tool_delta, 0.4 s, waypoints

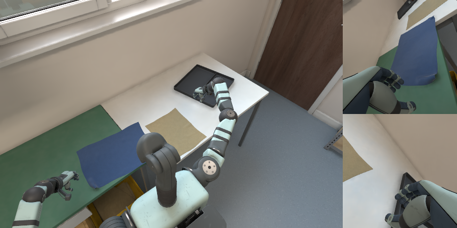R 174 992 988, -1 100 1, -63 -1 78, 33, tips 13 17 104, 18 62 105, 3 62 105, -10 63 102. L -475 965 393, -1 100 0, -16 0 -99, 40, tips 13 -13 105, 17 -66 105, 3 -66 106, -11 -66 102. Base. Camera 1875, -1 76 65, 100 1 0

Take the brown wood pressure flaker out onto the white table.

R499500501500500500499t500500500i500500500m500500500r500501500 L500500500500500500501t500500500i500500501m500500500r500500499 B475398541
